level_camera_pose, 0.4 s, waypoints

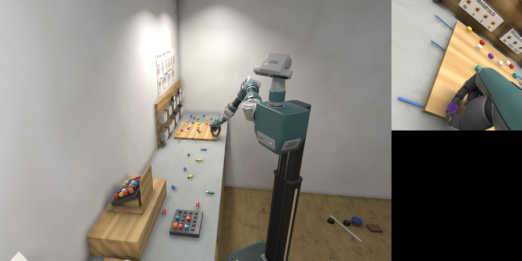R 150 827 1894, 1 100 0, -95 1 31, 6, tips 15 30 124, 16 59 125, 7 44 73, -10 40 66, -21 39 59. Base. Camera 866, 0 39 92, 100 0 0
R538707724501600500405501531006t500500500i500500500m500500500r500500500l500500500 B500500500

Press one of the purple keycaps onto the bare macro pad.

R538701723501600500405501531000t502518494i503484494m500500495r500500496l501500497
